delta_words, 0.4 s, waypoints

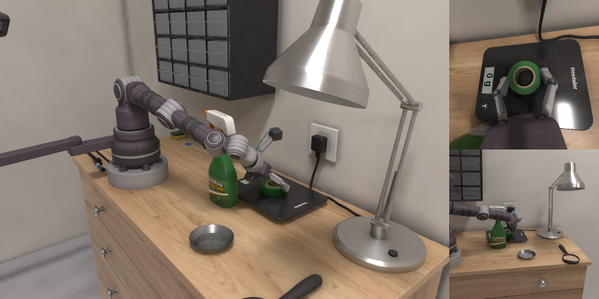R 113 379 786, 48 70 53, 74 0 -67, 60. Camera 1142, -1 34 94, 100 2 0

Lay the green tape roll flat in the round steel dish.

R left 5 up 42 near 29 cw 9 close 5
